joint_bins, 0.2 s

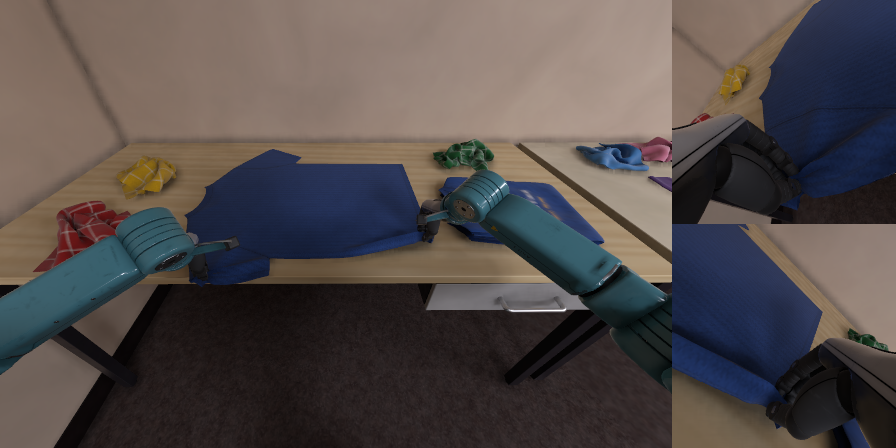R joints 73 35 -54 86 -142 73 -139, 677 -224 809, 2 0 -100, 100 0 2, 0, tips 18 42 122, 22 58 125, 5 57 125. L joints 62 47 -50 117 28 -102 79, 555 281 814, 2 1 -100, -84 -54 -2, 1, tips 16 -42 123, 22 -58 125, 4 -57 125. Torso joints 179. Base. Head 0 40. Camera 211 0 1241, 77 0 -64, 0 -100 0

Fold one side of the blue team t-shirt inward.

124 134 128 142 127 132 134 0 128 128 128 128 128 128 128 128 128 124 132 130 138 129 124 132 0 128 128 128 128 128 128 128 128 128 128 128 128 128 128 128
